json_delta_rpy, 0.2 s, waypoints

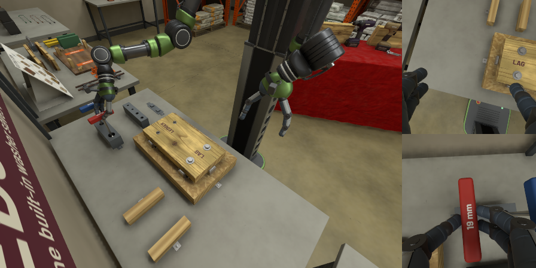R 705 -307 991, 47 -6 -88, 1 -100 8, 17, tips 0 -17 146, 12 17 146, -12 17 147. L 400 278 1137, 39 12 -91, 16 -99 -7, 116, tips 0 68 146, 12 -66 147, -12 -66 147. Base. Camera 834 429 1525, -49 -47 -73, -71 71 2

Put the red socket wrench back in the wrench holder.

{"right": {"position": {"x": -0.3, "y": -0.1, "z": -2.4}, "rotation": {"roll": 0.5, "pitch": -0.2, "yaw": 0.0}, "grip": 0.02, "thumb": {"thumb_x": 0.0, "thumb_y": 8.0, "thumb_z": -3.0}, "index": {"index_x": 0.0, "index_y": -6.0, "index_z": -2.0}, "middle": {"middle_x": 0.0, "middle_y": -7.0, "middle_z": -3.0}}, "left": {"position": {"x": 0.0, "y": 0.2, "z": 0.5}, "rotation": {"roll": 0.2, "pitch": 0.2, "yaw": 0.0}, "grip": 0.93, "thumb": {"thumb_x": 0.0, "thumb_y": 0.5, "thumb_z": -0.5}, "index": {"index_x": 0.0, "index_y": -0.1, "index_z": -0.1}, "middle": {"middle_x": 0.0, "middle_y": -0.1, "middle_z": -0.1}}}
